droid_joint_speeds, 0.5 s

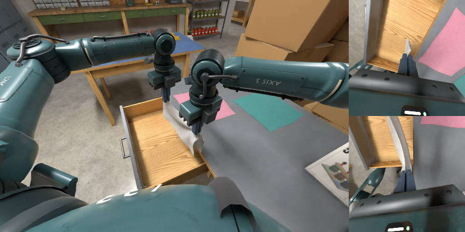R joints 96 9 -92 99 -85 88 38, 383 42 942, 1 0 -100, 78 -63 1, 2. L joints 94 40 -91 92 93 -91 -77, 501 192 943, -1 0 -100, 78 -62 -1, 2. Torso joints 352. Base. Head 18 46. Camera 106 25 1281, 66 22 -72, 31 -95 0

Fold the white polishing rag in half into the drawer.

[-0.04, -0.32, -0.04, -0.13, -0.04, -0.05, 0.33, 0.99, -0.06, 0.26, 0.00, 0.16, -0.04, 0.03, -0.24, 0.99, 0.000, 0.000, 0.000, 0.000, 0.00, 0.00]
